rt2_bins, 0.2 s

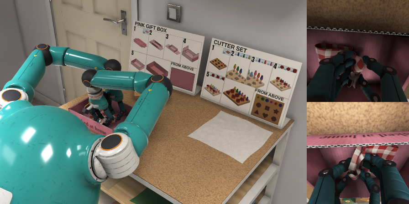R 429 123 34, 21 -1 -98, 4 100 0, 20, tips 0 -19 145, 12 18 147, -12 18 147. L 489 110 33, 0 0 -100, -4 -100 0, 20, tips 0 19 146, 12 -18 146, -12 -18 147. Base. Camera -478 -737 897, 71 47 -53, 56 -83 0

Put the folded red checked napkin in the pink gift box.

0 128 127 138 128 128 128 211 128 128 128 128 128 128 128 130 128 128 127 139 128 128 128 209 128 129 128 128 127 128 128 127 128 128 128 128
